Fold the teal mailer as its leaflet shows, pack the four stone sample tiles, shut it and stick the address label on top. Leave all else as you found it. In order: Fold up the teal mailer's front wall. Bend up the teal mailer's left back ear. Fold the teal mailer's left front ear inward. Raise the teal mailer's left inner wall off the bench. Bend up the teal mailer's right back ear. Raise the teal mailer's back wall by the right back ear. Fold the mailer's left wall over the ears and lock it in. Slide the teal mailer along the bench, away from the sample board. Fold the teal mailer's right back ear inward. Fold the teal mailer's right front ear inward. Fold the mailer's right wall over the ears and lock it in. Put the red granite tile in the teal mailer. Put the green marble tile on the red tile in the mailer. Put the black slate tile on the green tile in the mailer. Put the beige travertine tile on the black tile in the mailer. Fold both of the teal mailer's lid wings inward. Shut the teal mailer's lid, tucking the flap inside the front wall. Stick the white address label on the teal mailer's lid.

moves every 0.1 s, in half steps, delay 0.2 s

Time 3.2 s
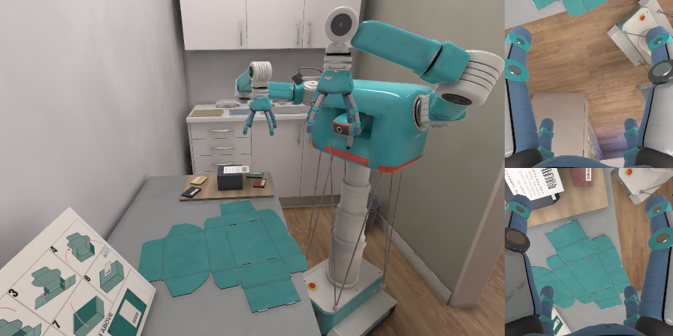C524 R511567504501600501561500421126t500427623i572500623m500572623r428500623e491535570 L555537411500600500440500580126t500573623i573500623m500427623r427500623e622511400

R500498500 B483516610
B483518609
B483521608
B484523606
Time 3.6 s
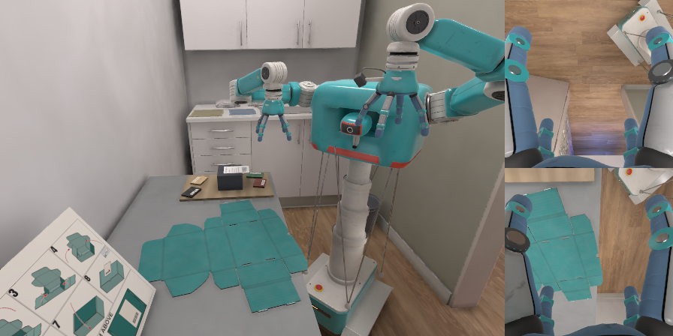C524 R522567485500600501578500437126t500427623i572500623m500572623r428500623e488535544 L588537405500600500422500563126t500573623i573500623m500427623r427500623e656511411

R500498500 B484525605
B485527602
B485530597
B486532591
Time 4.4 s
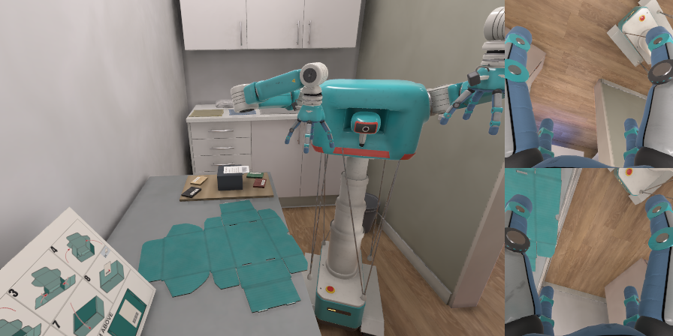C524 R550567460500600501596500473126t500427623i572500623m500572623r428500623e495535501 L642537412500600500404500527126t500573623i573500623m500427623r427500623e702511443

B492542545
L496498499 B493544529
R497496505 B495545519
R499496506 B499546510
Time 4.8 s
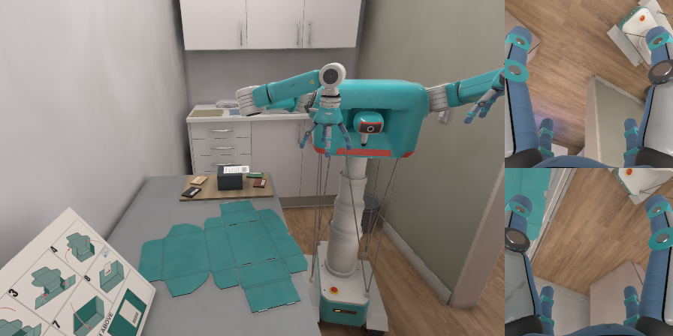C524 R559567452500600501599500485126t500427623i572500623m500572623r428500623e500535487 L656538416500600500401500516126t500573623i573500623m500427623r427500623e712511455

L504498499500502500500 B507548499
L497500494500502500500 B518548489
L493500495 B528548491
B538547495
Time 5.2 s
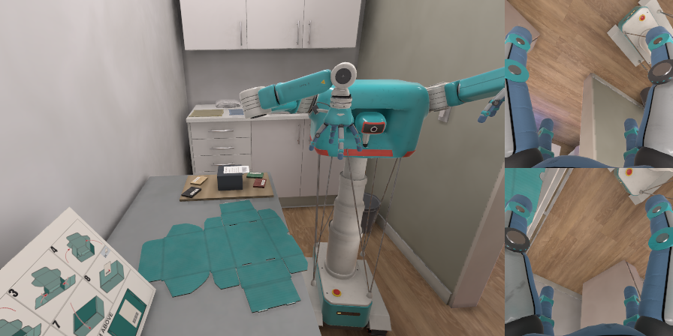C524 R564567444500600501600500491126t500427623i572500623m500572623r428500623e502535473 L663537414500600500401500510126t500573623i573500623m500427623r427500623e716511455

B546547499
L502498500 B553547502
B559547504
B562547505
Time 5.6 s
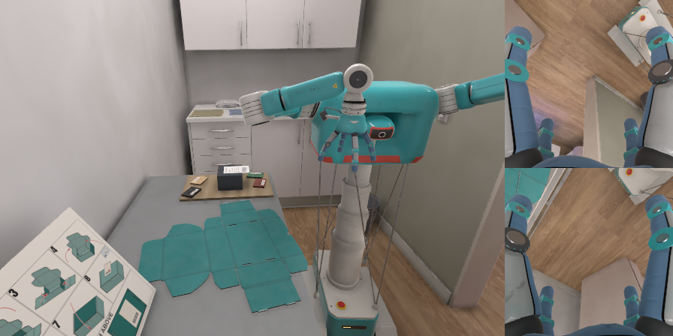C524 R567567419500600501600500497126t500427623i572500623m500572623r428500623e504535445 L668537395500600500400500504126t500573623i573500623m500427623r427500623e719511439

B563547505
B562547504
B558547502
B552547499
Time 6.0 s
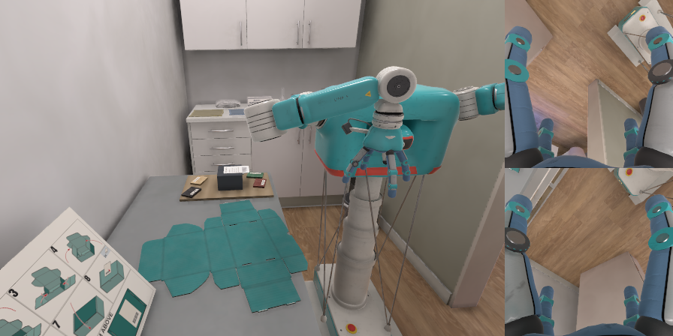C524 R575567385500600501600500505126t500427623i572500623m500572623r428500623e510535407 L677538369500600500400500496126t500573623i573500623m500427623r427500623e724511418

B545548495
B536548492
B526548488
B516548483
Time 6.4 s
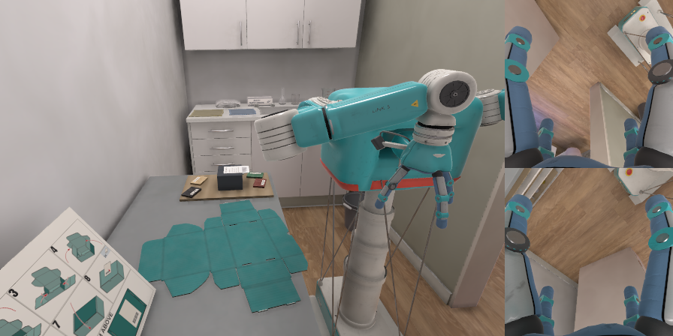C524 R581567362500600501599500511126t500427623i572500623m500572623r428500623e515535380 L684538352500600500400500491126t500573623i573500623m500427623r427500623e729511404

hold
L497496506 B502549473
B500547486
B501545498
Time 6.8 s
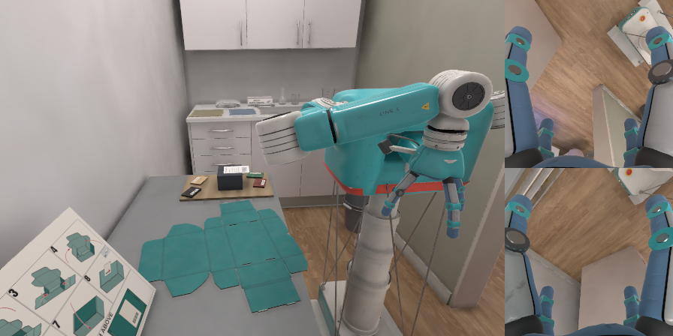C524 R576567362500600501600500504126t500427623i572500623m500572623r428500623e511535383 L678537345500600500400500497126t500573623i573500623m500427623r427500623e725511394

B503545486
B505545469
R494496506 B505545451
R496498504 L496496502 B505544436
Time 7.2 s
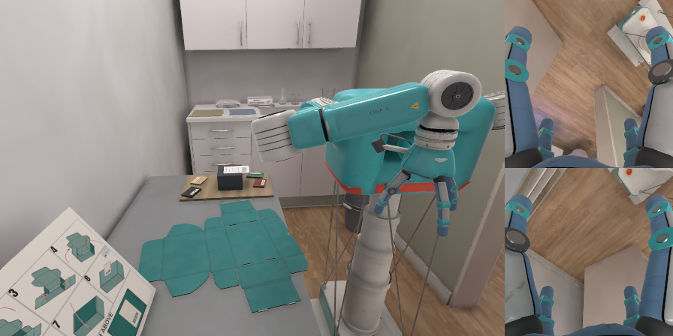C524 R576567361500600501600500505126t500427623i572500623m500572623r428500623e511535382 L678538344500600500400500497126t500573623i573500623m500427623r427500623e726511393

B504542439
B504540441
R502496500 B505538432
L498498500 B505536425
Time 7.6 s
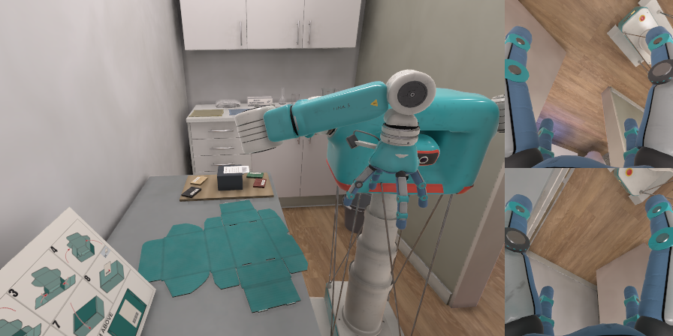C524 R563567368500600501599500489126t500427623i572500623m500572623r428500623e502535399 L661537335500600500401500512126t500573623i573500623m500427623r427500623e715511376

R498498500 B504535414
B504532409
R499498502 B503529412
B503526409
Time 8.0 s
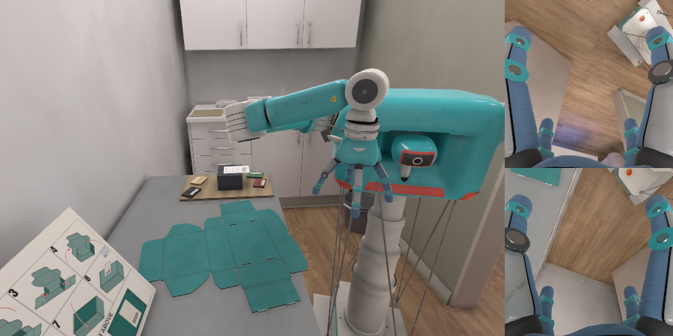C524 R547567378500600501595500470126t500427623i572500623m500572623r428500623e493535420 L637537327500600500405500531126t500573623i573500623m500427623r427500623e698511357

R498498501 L498498501 B504523408
B505519409
B506516405
B507513404
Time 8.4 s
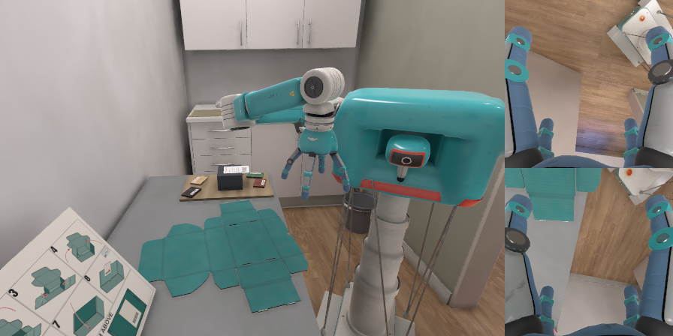C524 R531567395500600501586500449126t500427623i572500623m500572623r428500623e489535449 L607537325500600500415500552126t500573623i573500623m500427623r427500623e674511339

L500498503 B507510405
B508506405
B509503408
R500498500 B509500411
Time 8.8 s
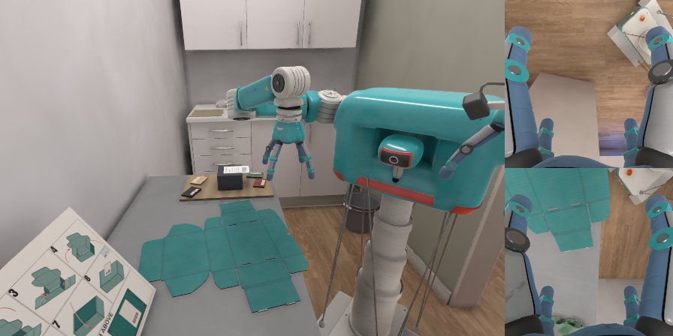C524 R519567417500600501570500428126t500427623i572500623m500572623r428500623e493535480 L574537330500600500431500573126t500573623i573500623m500427623r427500623e642511326

B510497413
B511494418
B511491423
B510488429
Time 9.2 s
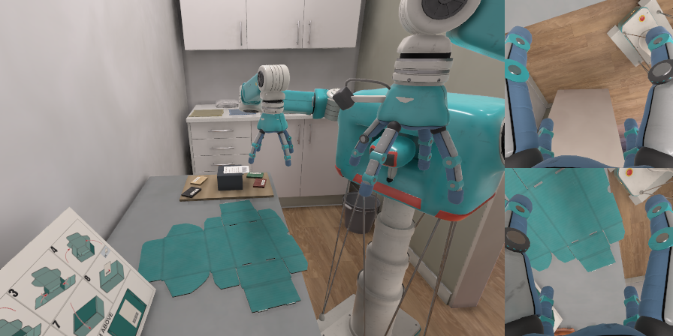C524 R513567441501600501549500413126t500427623i572500623m500572623r428500623e503535509 L543537342500600500452500588126t500573623i573500623m500427623r427500623e608511321

B510485438
B509482449
B508480457
B506478462
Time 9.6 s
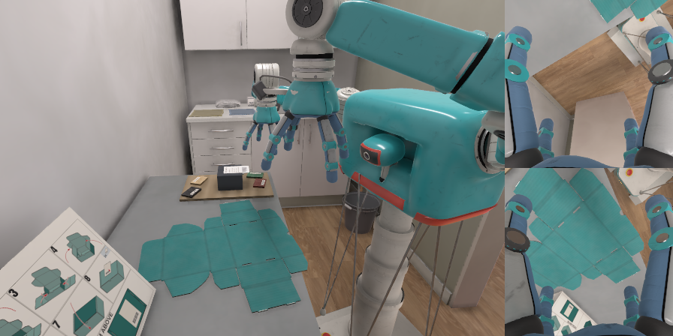C524 R511567464501600500526500404126t500427623i572500623m500572623r428500623e518535532 L516537360500600500475500597126t500573623i573500623m500427623r427500623e574511325

B504475469
B503473475
L502496498 B501471478
B500469481
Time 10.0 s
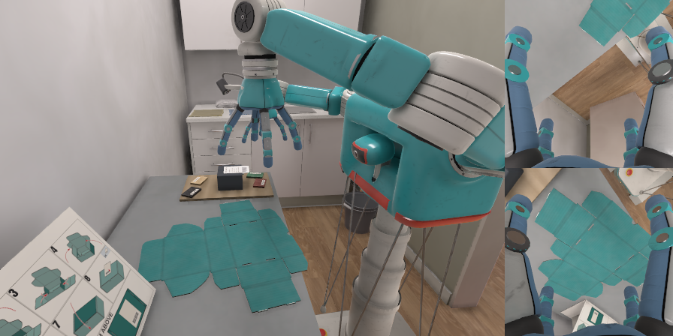C524 R511567476501600500512500401126t500427623i572500623m500572623r428500623e526535542 L502537373500600500489500599126t500573623i573500623m500427623r427500623e556511329

B500468478
B500467480
B500466489
B500465489
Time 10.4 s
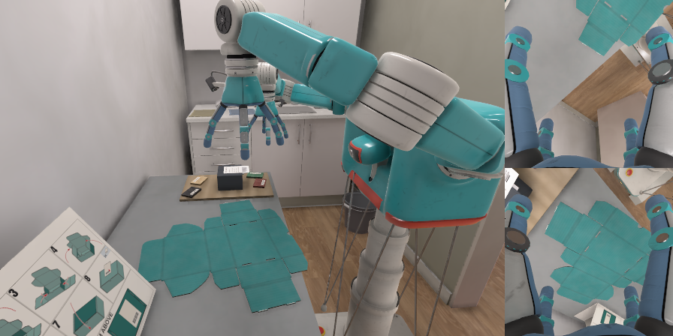C524 R512567484501600500504500400126t500427623i572500623m500572623r428500623e534535549 L495537382500600499497501600126t500573623i573500623m500427623r427500623e543511334

R504496498 B499465492
hold
hold
hold
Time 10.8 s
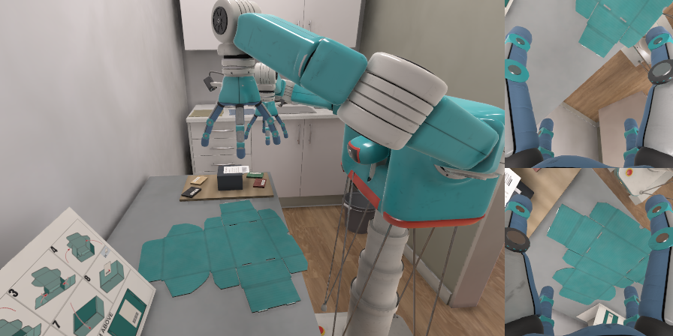C524 R513567484501600500503500400126t500427623i572500623m500572623r428500623e535535549 L494537382500600500498500600126t500573623i573500623m500427623r427500623e542510334

hold
L504498500
hold
hold
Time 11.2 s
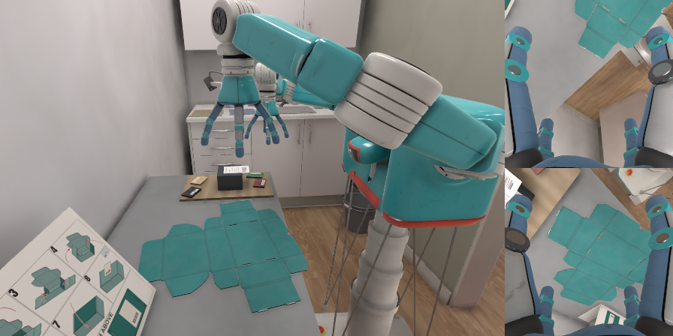C524 R513567486501600500502500400126t500427623i572500623m500572623r428500623e537535550 L494537384500600500499500600126t500573623i573500623m500427623r427500623e541511335

hold
hold
B500500500
E500512
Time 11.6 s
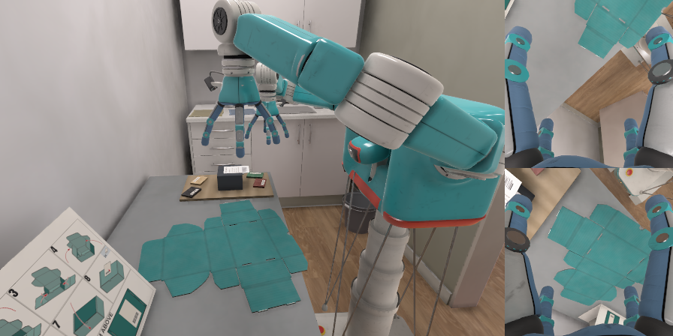C524 R513567486501600500502500400126t500427623i572500623m500572623r428500623e537535550 L494537384500600500499500600126t500573623i573500623m500427623r427500623e541511335

E501534
L502496498 E502557
R500498496 L502498496 E503563
E502547
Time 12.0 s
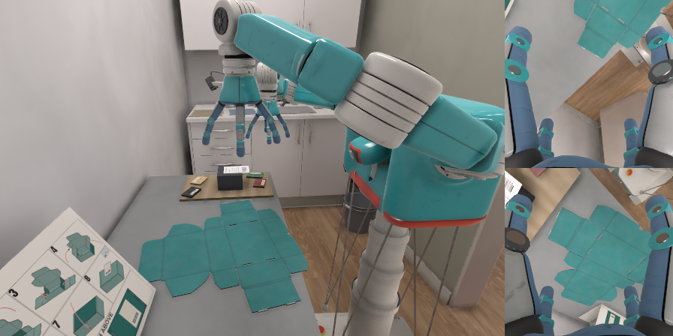C524 R514567486501600500501500400126t500427623i572500623m500572623r428500623e538535550 L494537384500600500500500600126t500573623i573500623m500427623r427500623e541511335

hold
hold
hold
hold
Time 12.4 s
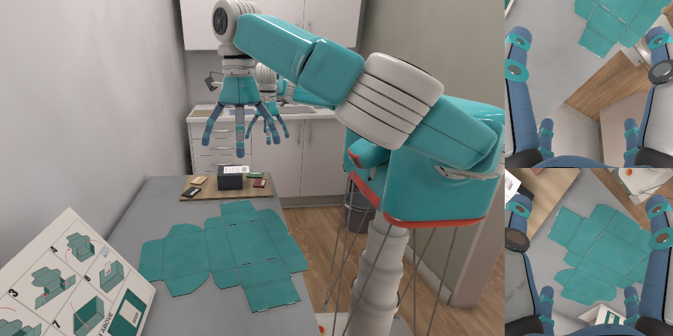C524 R513567485501600500502500400126t500427623i572500623m500572623r428500623e537535550 L494537384500600500499500600126t500573623i573500623m500427623r427500623e541511335

R502498502
L500496502
R502498502t500503500i497500500m500497500r503500500 L500498502500498500500t500497500i496500500m500503500r504500500
R492506498500494502500t500512500i489500500m500489500r511500500e500494500 L500514500500486500500t500488500i488500500m500512500r512500500e506494494
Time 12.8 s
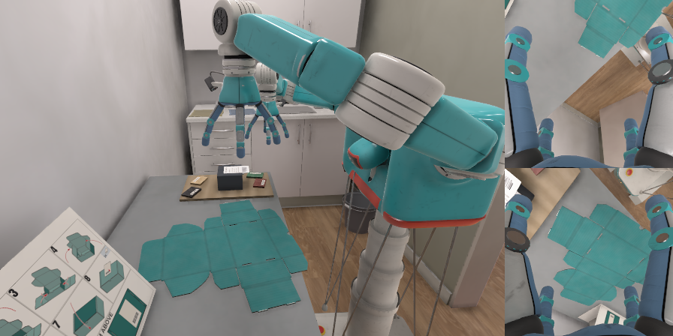C524 R513567485501600500502500400126t500427623i572500623m500572623r428500623e537535550 L494537384500600500499500600126t500573623i573500623m500427623r427500623e541511335

R480518496500488504500i488500500m500488500r512500500e500490498 L500532496500470500500t500488500i488500500m500512500r512500500e512488488
R474524494502486504500t500510499i489500499m500489499r511500499e500486496 L498540494500462500500t500490500i489500500m500511500r511500500e512488488
R474526494502484504500t500507499i490500499m500490499r510500499e498488494 L498540494500462500500t500493500i489500500m500511500r511500500e508498488
R474526494500484504500t500506500i489500500m500489500r511500500e496500494 L498540496500462500500t500495500i489500500m500511500r511500500
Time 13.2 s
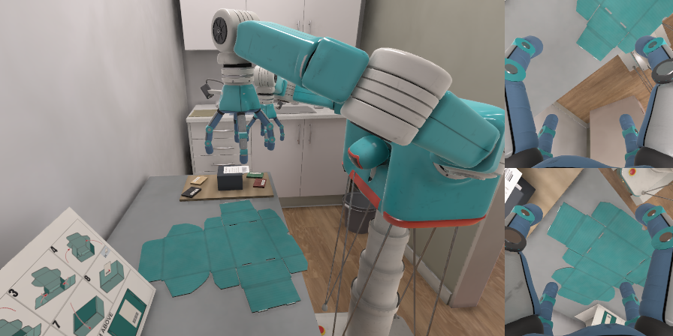C524 R510571485499600501509501400107t500439623i560500623m500560623r440500623e537533549 L493543383500600499481501598107t500560623i560500623m500440623r440500623e543509333

R474524494500486504500t500505500i488500500m500488500r512500500e494508492 L498542496500462500500t500495500i489500500m500511500r511500500
R474524494502486504500t500505500i488500500m500488500r512500500 L498542494500462500500t500494500i489500500m500511500r511500500
R474524494502484504500t500507500i488500500m500488500r512500500 L498540494500462500500t500493500i489500500m500511500r511500500
R474524494500484504500t500508500i488500500m500488500r512500500 L498540494500462502500t500492500i488500500m500512500r512500500
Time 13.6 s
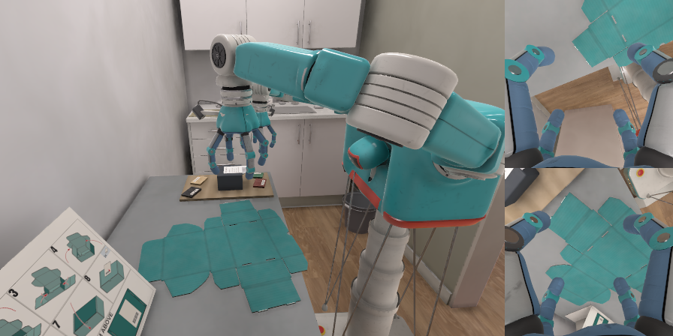C524 R503577483496600501520502402087t500446623i547500623m500547623r453500623e536534547 L492553382501600499454501589088t500554624i548500623m500452624r452500623e543511331

R476526496500486504500t500509500i488500500m500488500r512500500 L498540496500462502500t500492500i488500500m500512500r512500500
R476526496500486504500t500509500i488500500m500488500r512500500 L498540496500462500500t500491500i488500500m500512500r512500500
R474526494502484504500t500511500i495500500m500495500r505500500 L498540496500462500500t500491500i494500500m500506500r506500500
R474524494502484504500t500512500i495500500m500495500r505500500 L498540494500462500500t500488500i494500500m500506500r506500500
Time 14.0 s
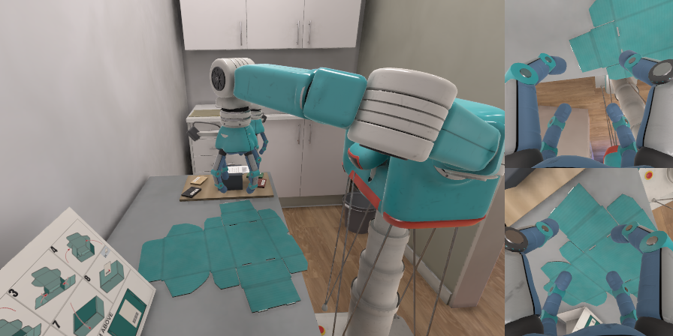C524 R498583482494600501531503405064t500457623i534500623m500534623r466500623e534538545 L491562381500600500430500572065t500544624i534500624m500465624r466500624e543515329

R474524494500486504500t500512500i496500500m500496500r504500500 L498540494500462500500t500487500i496500500m500504500r504500500
R474526494500486504500t500502500i494500499m500494499r506500499 L498540496500462500500t500497499i493500498m500507498r507500498
R474526496502486506500t500509497i482500494m500482494r518500494 L498542496500462500500t500490497i482500494m500518494r518500494
R476524494502484506500t500502499i498500499m500498499r502500499 L498542494500462500500t500497499i497500499m500503499r503500499
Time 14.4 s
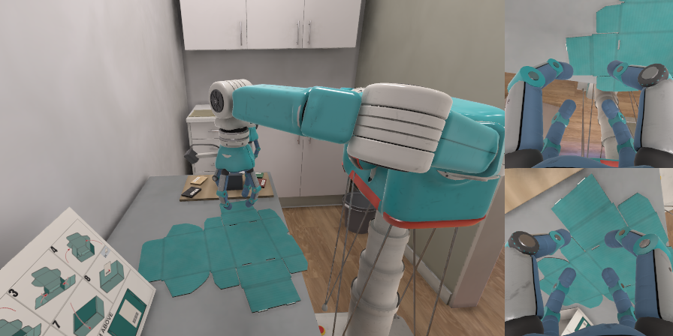C524 R491589481491600501542504409046t500469623i528500623m500528623r472500623e533541543 L490572380500600500413501549046t500531624i528500623m500472623r472500623e542518328

R476524494500484504500t500510498i490500497m500490497r510500497 L498540494500462500500t500490498i492500498m500508498r508500498
R474524494500486504500t500500502i508500503m500508503r492500503 L498540494500462500500t500501502i509500503m500492503r491500503
R474524494500486504500 L498540496500460502500t500502501m500493502
R474524494502484504500 L498540496500460502500
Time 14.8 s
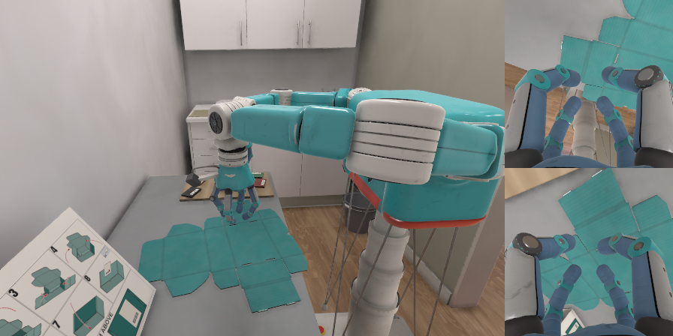C524 R485595479488599500552506415031t500476622i520500621m500520621r480500621e531544540 L490581379501600500402501522031t500524622i520500621m500480621r480500621e541522328

R474526496502484504500 L498540494500462500500t500501500
R474526494500486504500 L498540494500462500500i501500500r499500500
R474524494500486504500 L498540494500462500500
R476524494500484504500 L498540496500462500500
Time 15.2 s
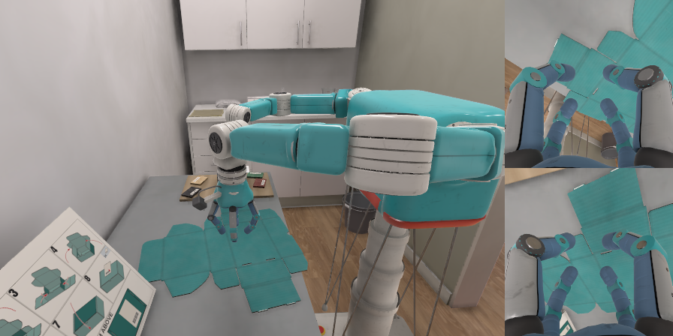C524 R479601478486599499561508421041t500473623i527500623m500527623r473500623e530547537 L489591378500600500400500493042t500528623i528500623m500473623r472500623e541526327

R474524496502486506500 L498540494500462500500
R474526496502486504500 L498540496500462500500
R474524494500484504500 L498540496500462500500
R474524494500484504500 L498542494500462500500
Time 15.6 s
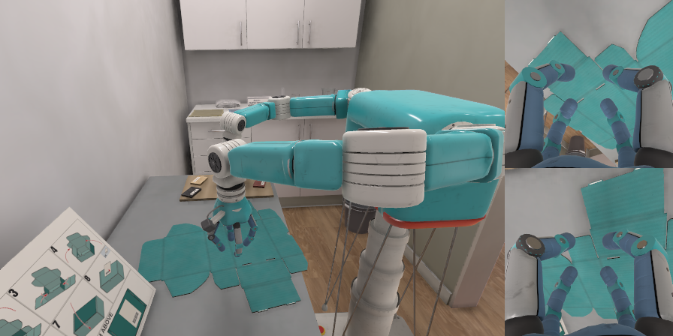C524 R473607477483599498569511429041t500473623i527500623m500527623r473500623e529550533 L488600377501600500407500464042t500528623i527500623m500473623r473500623e540530328

R474524494500486504500 L496540494500462502500
R476524494502486504500 L498540494500462502500
R476524496502486506500 L498540496500462500500
R474524494500484506500 L498542496500462500500
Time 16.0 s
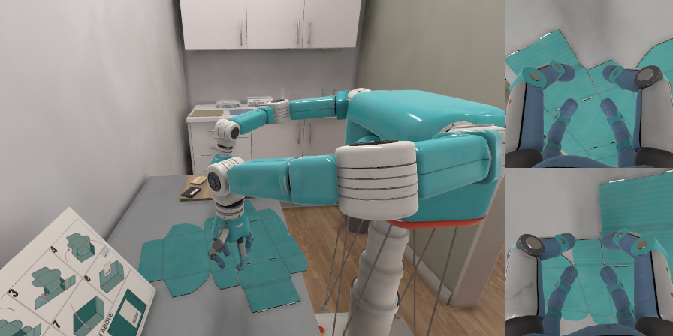C524 R467613476481598497577513437041t500473623i527500623m500527623r473500623e528554529 L487610375500600500421500439042t500528623i527500623m500473623r473500623e539535328

R474526496500484504500 L496540494500462500500
R474526494502486504500 L498540494500462500500
R476524494502486504500 L498538496500464500500
R486514496 L500524496500476500500
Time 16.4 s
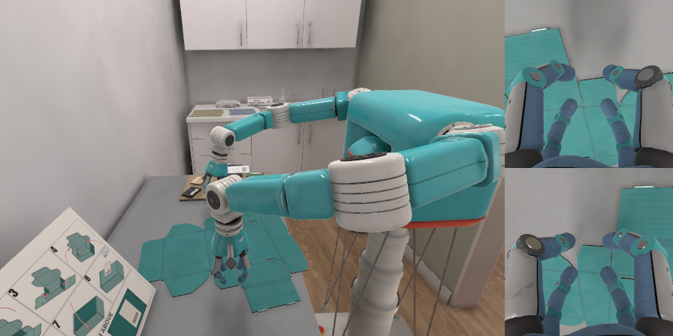C524 R461620474478597495583516446041t500473623i527500623m500527623r473500623e527557524 L486619374500600500441500419042t500528623i527500623m500473623r473500623e538540329

R496502500
hold
hold
hold
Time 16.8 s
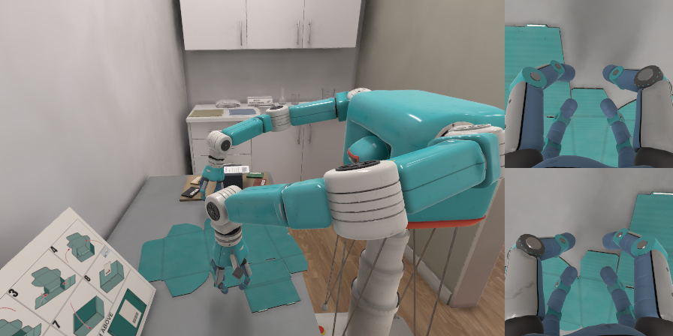C524 R459622474478597494585517450041t500473623i527500623m500527623r473500623e527558521 L486623374501600500450501413042t500528623i527500623m500473623r473500623e537542330

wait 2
R502494500 L502494502
hold
R502494500 L502494500
hold
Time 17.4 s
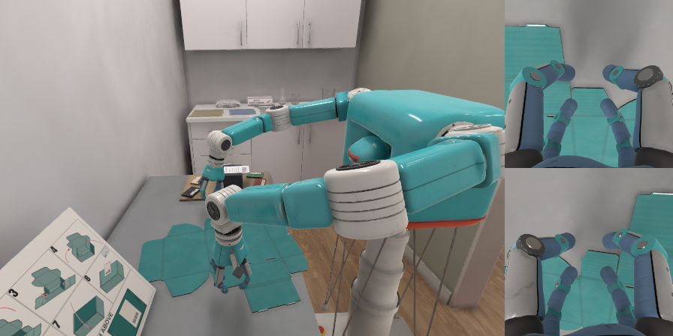C524 R459621474477597494585517450041t500473623i527500623m500527623r473500623e527558521 L486623374501600500450501413042t500528623i527500623m500473623r473500623e537542330

hold
R508528496t500506500i495500500m500495500r505500500 L502528506t500495500i495500500m500505500r505500500
R512558492 L502558512500502502500
R514570492500502502500t500506500i495500500m500495500r505500500 L502566512t500495500i495500500r505500500
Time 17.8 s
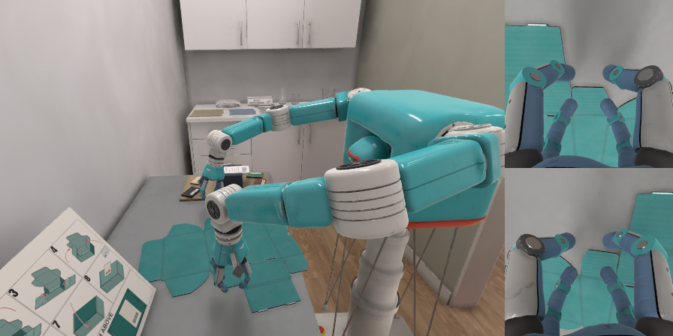C524 R459622474477597494585517449041t500473623i527500623m500527623r473500623e527559521 L486623374500600500450500413041t500528623i527500623m500473623r473500623e537543330

R512560494t500502499i498500499m500498499r502500499 L502552510500502500500t500496500i495500500m500505500r505500500
R514546498500502500500t500506498i491500497m500491497r509500497 L508536506500504500500t500494498i491500497m500508497r509500497
R518532500500502496500t500501500i497500500m500497500r503500500 L508520506500506500500t500498500i498500500m500503500r502500500
R530516510502506490500t500504498i494500498m500494498r506500498 L506510506500508500500t500495498i492500497m500508497r508500497
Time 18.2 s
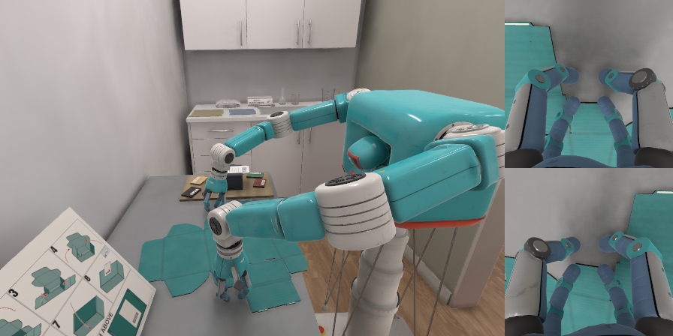C524 R462636472477597494584517449029t500479623i522500623m500522623r478500623e529566519 L486636377500600500449501414029t500521623i521500623m500478623r479500623e536550334

R542512517504512484500t500508497i491500497m500491497r510500496 L504508510500512500500t500492497i489500495m500511495r511500495
R544510519504514480500t500499501i506500503m500506503r498500501 L500508512500514498500
R542506517502514478500t500496502i510500505m500510505 L496506512500514498500i494500498m500506498
R540506517502514478500t500493503i514500506m500514506 L496502508500512500500t500508505i510500505m500490505r490500505
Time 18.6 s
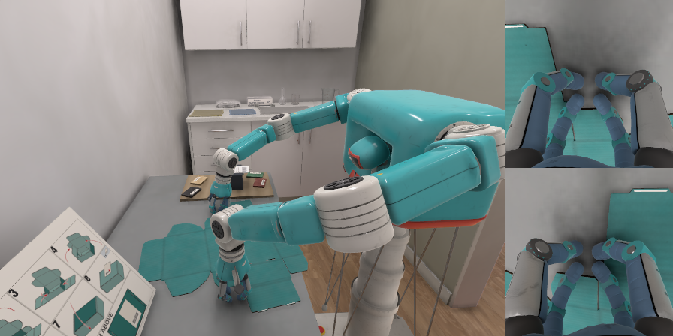C524 R468639474484599497582512444011t500486621i510500618m500510618r486500620e530567522 L486637378499600500443500418012t500514620i511500619m500488619r489500619e535551335

R538510517502514480500t500495502i513500506m500513506 L496500508502512500500t500512506
R538512515502512486500i512500505m500512505 L494502508502510500500t500514507i511500505m500489505
R534510513502510490500t500493501i516500504m500516504r495500501 L496502506500508498500t500516505i512500503m500489503r489500503
R522494508t500484500i526500502m500526502r487500500 L502486506t500525503i521500502m500480502r480500502
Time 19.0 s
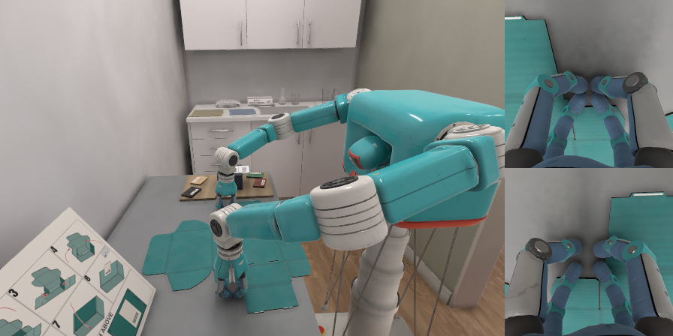C524 R475638477497600499577502436024t500480623i517500622m500517622r480500623e530567524 L485637380499600500436500423017t500515621i515500621m500485621r485500621e534551337

R508476500t500473499i537500499m500536499r480500500 L512466508t500533501i531500500m500470500r471500500
R504472484t500474499i543500495m500543495r474500500 L542458521t500526498i522500499m500477499
R506480470t500482499i521500497m500532494r478500500 L577462535t500507498i510500499m500489499r488500499
R511492464t500492500i504500500m500507499 L595472543500502502500t500496499m500499500r498500500
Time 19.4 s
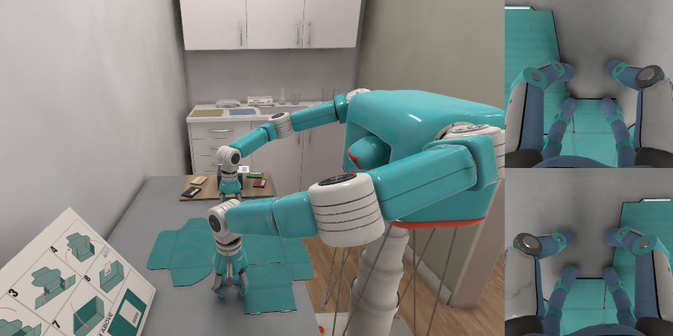C524 R478636478500600500575500434070t500460624i544500624m500543624r467500623e530566525 L486633381500600500434500425067t500543625i537500624m500463624r464500624e535547335

R509496464t500498500i493500501m500493501 L593478547500502504500t500493500
R507496466m500489502e496496476 L591486553500500508500t500495500i499500500r502500500
R509496464m500492501e494494474 L587490557500500512500
R511496464m500496501 L579498561500500516500
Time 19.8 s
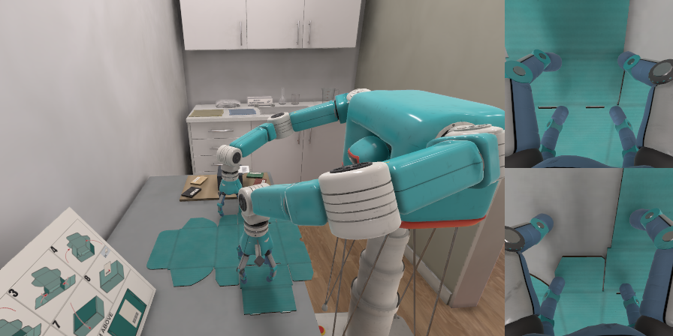C524 R480635470500600500575500434096t500448623i555500623m500557622r449500623e529566520 L506628391498600500433498426072t500543623i543500623m500458623r457500623e536542332

R511498464 L573504563498498520500
R507498464 L571506565498498524500e475516558
R509498464 L571508567500500526500
R511496464 L571510567500500526500e481556574
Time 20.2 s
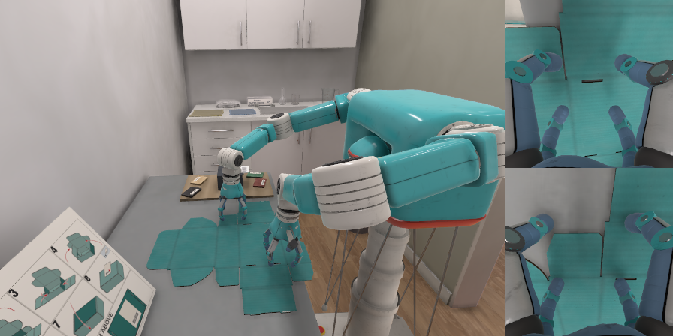C524 R482634462500600500575500434091t500448623i552500623m500552623r449500623e528565514 L522628404484599499434488426070t500542623i542500623m500458623r458500623e532544341

R509496464 L565510561500500522500e493582566
R509498464 L539504539500498514500e499562538
R511498464 L514498512e502526514
R509498464
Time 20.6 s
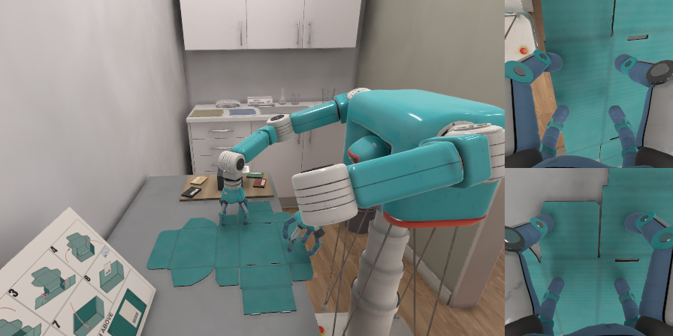C524 R483634454500600500575500434090t500448623i552500623m500552623r449500623e528566508 L536630417467594499437477426070t500542623i542500623m500458623r458500623e530557354

R509498464
R509500466
R506504472
R504514482
